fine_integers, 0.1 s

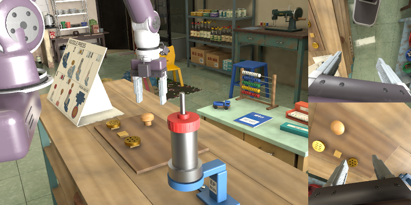R 340 -494 980, -1 1 -100, -56 -83 0, 66. L 348 -40 1193, 0 0 -100, 0 100 0, 94. Base. Camera -552 -321 1287, 92 -19 -33, -22 -97 -6
34031,-49449,97982,-29982,9244,203,6591,34846,-3956,119274,3,31410,16,9400,0,0,0

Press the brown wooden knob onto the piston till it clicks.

38693,-49429,95250,-30401,7798,91,6591,34827,-3942,119281,2,31415,4,9400,-1,0,0
